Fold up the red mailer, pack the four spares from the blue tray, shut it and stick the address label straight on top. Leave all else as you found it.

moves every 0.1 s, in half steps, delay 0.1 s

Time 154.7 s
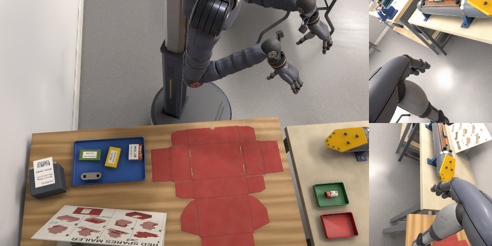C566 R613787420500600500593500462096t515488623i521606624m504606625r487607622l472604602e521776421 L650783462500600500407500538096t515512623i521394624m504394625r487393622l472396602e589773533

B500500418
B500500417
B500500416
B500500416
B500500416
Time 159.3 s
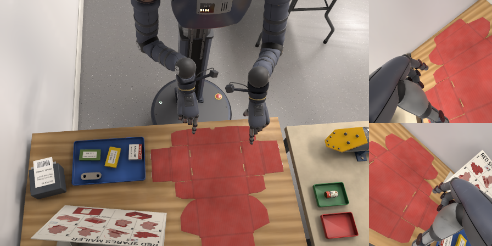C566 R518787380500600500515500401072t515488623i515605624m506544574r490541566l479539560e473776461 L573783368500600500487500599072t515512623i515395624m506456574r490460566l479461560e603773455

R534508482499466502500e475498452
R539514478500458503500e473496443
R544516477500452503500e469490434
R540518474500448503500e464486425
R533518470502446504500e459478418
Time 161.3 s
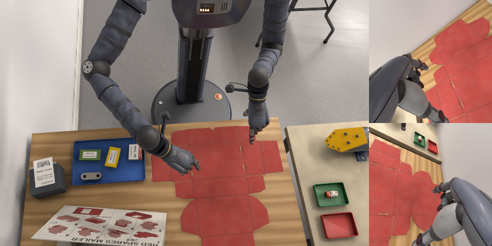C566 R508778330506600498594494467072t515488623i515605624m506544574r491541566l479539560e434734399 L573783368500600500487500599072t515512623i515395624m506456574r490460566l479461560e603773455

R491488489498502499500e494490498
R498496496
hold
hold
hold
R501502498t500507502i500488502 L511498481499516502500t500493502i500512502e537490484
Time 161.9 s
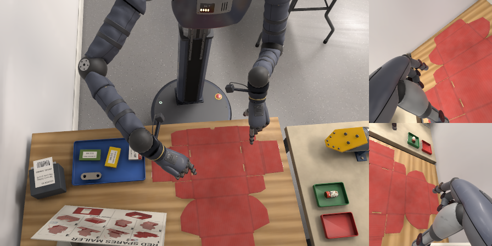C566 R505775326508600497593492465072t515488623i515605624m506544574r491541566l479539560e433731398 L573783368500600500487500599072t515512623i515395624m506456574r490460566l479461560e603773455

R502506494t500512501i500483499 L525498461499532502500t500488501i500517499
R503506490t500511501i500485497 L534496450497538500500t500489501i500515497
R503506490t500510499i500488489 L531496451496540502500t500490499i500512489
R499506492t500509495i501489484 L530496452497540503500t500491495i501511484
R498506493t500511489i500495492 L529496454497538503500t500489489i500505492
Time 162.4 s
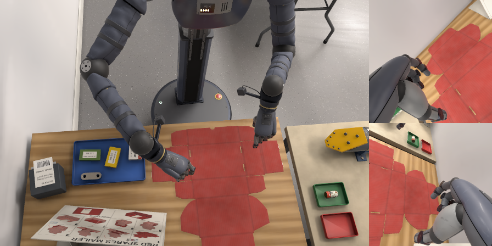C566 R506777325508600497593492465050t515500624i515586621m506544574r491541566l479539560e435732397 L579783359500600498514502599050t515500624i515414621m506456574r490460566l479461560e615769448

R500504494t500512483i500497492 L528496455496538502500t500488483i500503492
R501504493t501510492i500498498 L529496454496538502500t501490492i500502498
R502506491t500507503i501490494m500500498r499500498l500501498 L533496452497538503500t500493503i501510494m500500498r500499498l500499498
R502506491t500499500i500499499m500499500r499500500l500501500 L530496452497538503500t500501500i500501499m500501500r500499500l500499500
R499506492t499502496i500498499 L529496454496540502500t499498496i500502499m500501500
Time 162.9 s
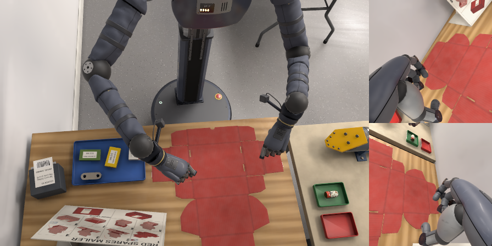C566 R506778323508600497593492465029t516516612i516576608m506544574r490541566l479539559e437732396 L587782346497600497548504587028t516484612i516424608m506456574r490460566l479461559e625760438

R499504492t500499493i499505501m500500501l500500501 L529496454496540502500t500501493i499495501m500500501r500500501l500500501
R499504492500500497500 L529496454496538502500
R501506493t500499498 L529498454496538502500t500501498
R501506493500500500500 L529498454496538502500
R501504493 L526496457497536500500
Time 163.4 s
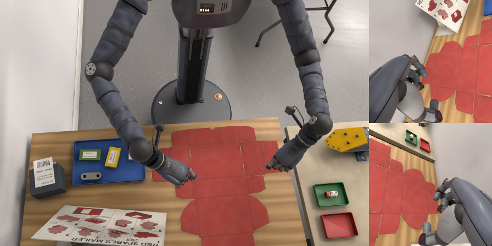C566 R506780320509600497593491465029t516516608i516578607m506544574r490541566l478540560e439733395 L595781333494600496577508564029t516484608i516422607m506457574r490459566l478460560e627750424

R500502494 L515498473499524502500
hold
L502500501
hold
hold
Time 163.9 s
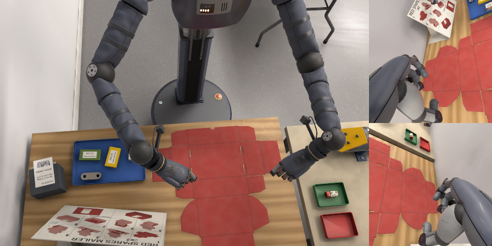C566 R506780319509600497593491465030t516516607i516578607m506544574r490541566l478540560e440733395 L598780327492600496587509549029t516484607i516422607m506457574r490459566l478460560e625743415

hold
R500504500 L500504500
R500512500e500508500 L499510502e499512502
R499522502e500520500 L499520502e500524500
R500532500e500534500 L500532500e500534500
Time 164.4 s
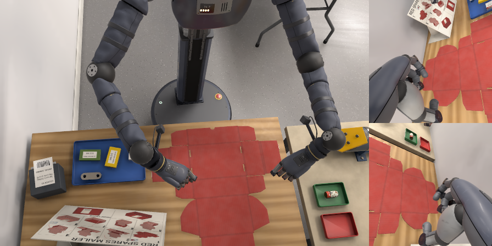C566 R506781319509600497593491465030t516516607i516578607m506544574r490541566l478540560e440733395 L599781327492600496586509549029t516484607i516422607m506457574r490459566l478460560e624744416

R500542500e500540500 L501542498e500540500
R500552500e503546500 L500552500e499544502
R500548500e503544500 L500550500e499544502
R502544501e503542500 L500546500e499542502
R502538501e500540500 L500538500e500540500
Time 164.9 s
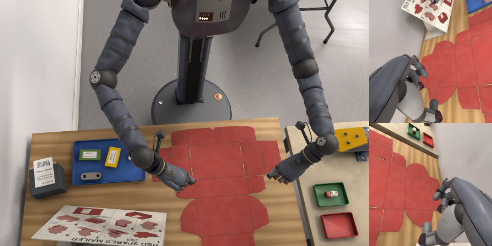C566 R506793319509600497593491465030t516516607i516578607m506544574r490541566l478540560e440744395 L599793327492600496587509549029t516484607i516422607m506457574r490459566l478460560e624754416

R500538500e500540500 L499538502e500542500
R500540500e500540500 L500540500e500542500
R500542500e500542500 L500542500e500542500
R500542500e500542500 L500542500e500542500
R500542500e500542500 L500542500e500542500
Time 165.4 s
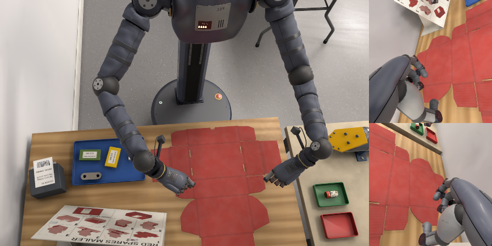C566 R506805319509600497593491465030t516516607i516578607m506544574r490541566l478540560e440756395 L599805327492600496586509549029t516484607i516422607m506457574r490459566l478460560e624766416

R500540500e500542500 L500540500e500542500
R500540500e500542500 L500538500e502542501
R500540500e500542500 L500540500e502542501
R499542502e500542500 L500544500e500542500
R499540502e500540500 L500540500e500542500
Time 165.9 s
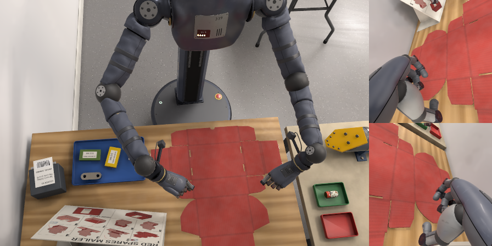C566 R506816319509600497593491465030t516516607i516578607m506544574r490541566l478540560e440767395 L598816327492600496586509549029t516484607i516422607m506457574r490459566l478460560e624777416

R500540500e500540500 L500540500e500542500
R500538500e500540500 L500536500e502542501
R502530501e498538499 L500530500e503540500
R500516500e498524499 L502518501e503526500
R500506500
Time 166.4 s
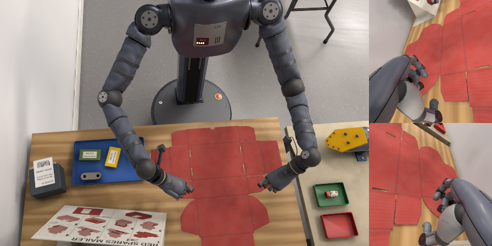C566 R506827319509600497593491465030t516516607i516578607m506544574r490541566l478540560e440778395 L598827326492600496586509549029t516484607i516422607m506457574r490459566l478460560e624789415

hold
L499500502
hold
hold
R500530500 L497532500
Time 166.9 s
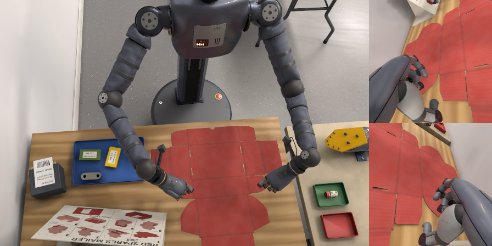C566 R506827319509600497593491465030t516516607i516578607m506544574r490541566l478540560e440780395 L599827327492600496586509549029t516484607i516422607m506457574r490459566l478460560e624790415

R502560501 L494562500500500497500
R504574501 L494574500
R503568500 L493568499
R503550500 L496550499
R500530500 L499530502
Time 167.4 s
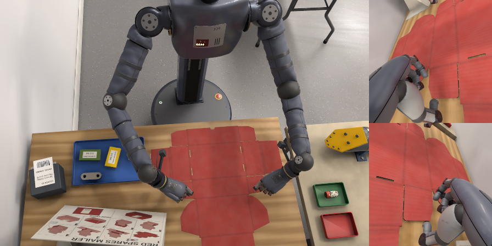C566 R507841319509600497593491465030t516516607i516578607m506544574r490541566l478540560e444785396 L597841327493600496587508549029t516484607i516422607m506457574r490459566l478460560e621792416

R500520500 L500520500
R499516502 L502518501
R499514502 L500512500
R500514500t500499500 L500512500
Lt500501500
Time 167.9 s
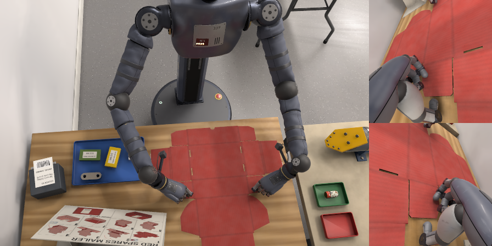C566 R507846319509600496593491465029t515517607i516578607m506544574r490541566l478540560e446787396 L597846327493600495587508549029t515483607i516422607m506457574r490459566l478460560e619793415

hold
Rt501498500
Lt501502500
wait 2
R500510500 L497508500
R503506500t501498501 L493506499
R507506501 L486506498t502502500
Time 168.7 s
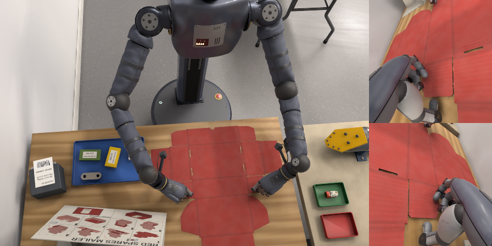C566 R507846319508600497593491465030t516516607i516578607m506544574r490541566l478540560e446787396 L597846327494600495587508549030t515484607i516422607m506457574r490459566l478460560e619793415

R512506502 L477506499t502501500
R516506503t501499500
R519508503 L494504500
R516508503 L496496499
R513506503t502502499 L494488500
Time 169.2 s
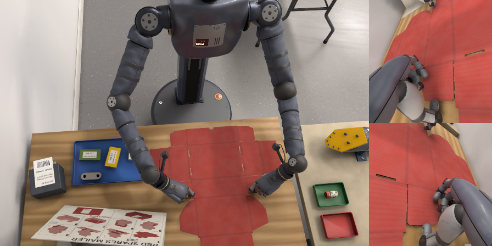C566 R509845319508600496593491465033t515513608i516578607m506544574r490541566l478540560e447787396 L594846326494600496587508549031t516486607i516422607m506457574r490459566l478460560e618793415

R510498503t503503499 L491476498t502498499
R510488503 L488470498
R513476503t503504499 L480462499t502497499
R519468503t503504498 L474460499t502496498
R524462502t504505498 L463458497500498503500
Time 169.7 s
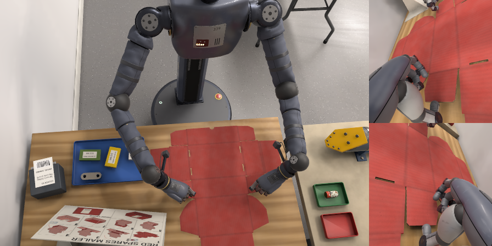C566 R509842319508600497593492465033t514513608i516578607m506544574r490541566l478540560e446786395 L593838326494600496587508549032t515487608i516422607m506457574r490459566l478460560e620793416

R531460503t504506497e496482489 L454462495500494503500t502495498
R541460504501502498500 L441468492498486506500
R553464503500506497500t504506497 L435482490496478507500
R564472502500514494500 L434506488496472507500
R570484501501522493500t503503498 L438526487496470507500
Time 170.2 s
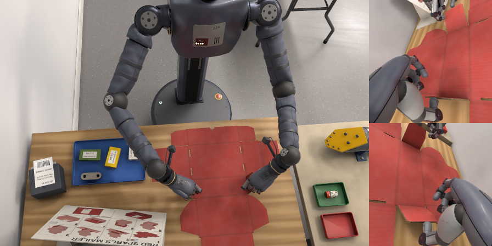C566 R516830320509600495592490462028t516518606i516578607m506544574r490541566l478540560e445782393 L580827325491599492580512559027t517481606i516422607m506457574r490459566l478460560e617794416

R569504499498526493500 L445544487495468509500t499502500
R566522496496530492500t501498500 L451550487492466509500t499503501e477536527
R558540500494532492500t499496501 L457542489492468506500e489524522
R552536500492534491500t499496501 L464538493493474505500t499502501e494514516
R544538501494530492500t499496501 L473536498495484503500t499502500e497508510
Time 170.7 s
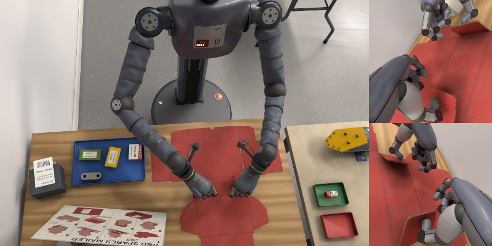C566 R534833319513599490578483440027t518519606i516578607m506544574r490541566l478540560e451786393 L566838321488598484558520579029t517483607i516422607m506457574r490459566l478460560e611803421

R537540500495526493500t498497500 L486528498e498504506
R527538499495518496500t498497500 L504498501500504500500e510494498
R516530500 L521464503501512498500t500501500
R496496502499496502500 L536448507504522495500
R477462502502488504500 L543450511508530494500
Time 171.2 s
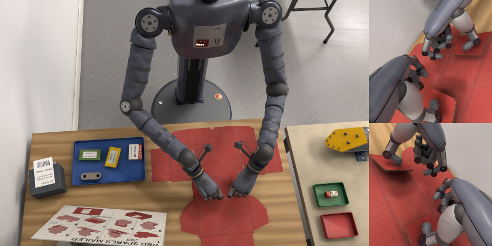C566 R541842319515598484567478429030t516516607i516578607m506544574r490541566l478540560e458794397 L566837321488598483560520578030t516484607i516422607m506457574r490459566l478460560e613802422

R463450500503478505500 L545446512508530494500
R455452501506470505500 L544440519505526497500t500499500
R454446505506470505500t500500499 L539442538504518498500
R454438514505474507500t500501500 L535454558503512497500
R456442533503480505500 L532478580503510497500
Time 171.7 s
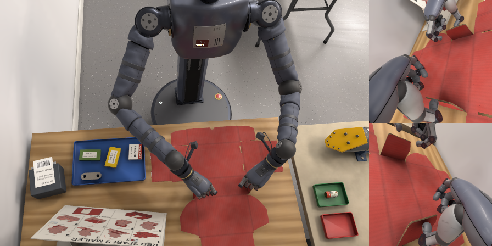C566 R530828320513599491582484445030t516516607i516578607m506544574r490541566l478540560e449784393 L578822329490599491576514563029t516484607i516422607m506457574r490459566l478460560e624794419

R457452553503488503500 L529498596503510497500
R458478574503490503500 L527508601503508500500
R456498589502490501500 L528510603503508500500
R457508594502492501500 L529510601503510497500
R457508594503492503500e431484554 L529510601503510497500
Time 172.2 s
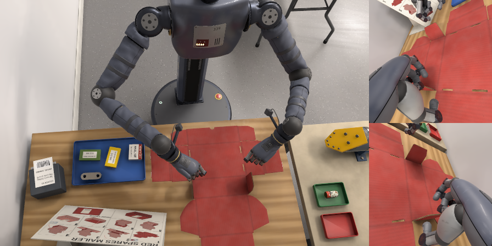C566 R518821338511599494588487455030t516516607i516578607m506544574r490541566l478540560e432780400 L586822355491599493582511556029t516484607i516422607m506457574r490459566l478460560e639797438

R455508596503490503500 L528510600504508498500
R455510596503490503500 L527514594503508500500
R457510594503492503500 L520526578501508498500
R459512588503492503500 L513542559501506498500
R468526572502492501500 L506562534
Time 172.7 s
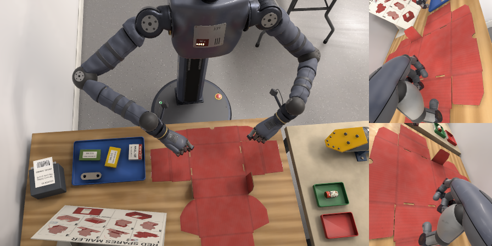C566 R506823365509600496592490462030t516516607i516578607m506544574r490541566l478540560e414774416 L592827379493600495586509550029t516484607i516422607m506457574r490459566l478460560e651794460

R477544554502494501500 L501576514
R488562532 L499572504
R498574514 L497558500
R503572505 L498542499
R502560501 L500528500
